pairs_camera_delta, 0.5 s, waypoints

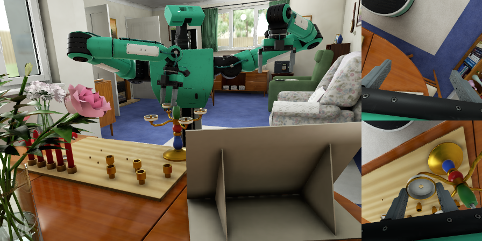R -57 -77 1101, -11 99 8, 77 13 -62, 52. L 384 -206 1024, 4 96 26, 99 -2 -11, 110. Base. Camera 427, -5 -96 -26

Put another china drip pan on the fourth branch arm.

R: position x=+0 y=+5 z=+2 rotation rx=+0.0 ry=+0.0 rz=-0.1 grip=-12 | L: position x=+0 y=+0 z=+0 | base forward=+0 left=+0 turn_left=+0.0
